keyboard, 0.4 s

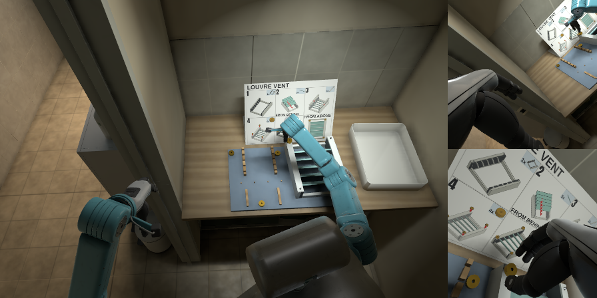R 234 1065 809, 1 100 0, 29 0 96, 34, tips 15 22 124, 21 71 125, 4 71 125. L -218 707 311, 0 100 0, -3 0 -100, 96, tips 15 12 123, 21 -106 124, 4 -106 125. Base. Camera 1216, -3 82 57, 100 4 0

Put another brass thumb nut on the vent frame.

R> a20 f63 s6 q9 x1
